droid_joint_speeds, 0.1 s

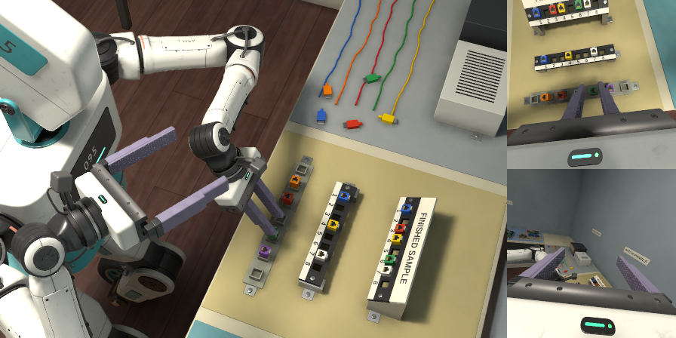R joints 74 31 -9 131 -102 81 21, 391 -60 473, 57 82 -7, 82 -55 14, 128. L joints 80 33 -76 122 -122 97 79, 474 90 76, 49 -4 -87, -8 -100 0, 33. Torso joints 277. Camera 674 -593 1329, -18 53 -83, 95 30 -2

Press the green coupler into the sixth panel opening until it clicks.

[0.01, 0.00, -0.01, 0.00, 0.00, 0.00, 0.00, 0.00, -0.08, 0.00, -0.07, 0.00, -0.11, -0.06, 0.02, 0.74, -0.001]
